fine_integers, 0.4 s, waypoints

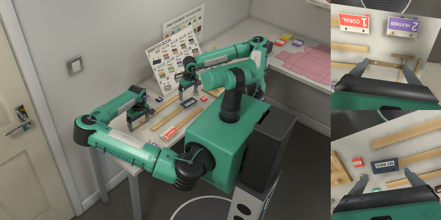R 473 -367 870, -1 0 -100, 21 98 0, 106. L 523 8 891, 1 0 -100, 16 99 0, 99. Base. Camera -286 839 2055, 45 -58 -68, -79 -61 0
47257,-36742,87001,-3387,-31155,-39,10645,52320,836,89072,2561,31257,-21,9944,0,0,0

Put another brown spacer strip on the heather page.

47279,-36739,87013,-3386,-31157,-34,10645,45376,5231,87341,1811,31365,0,9662,8,9,-2
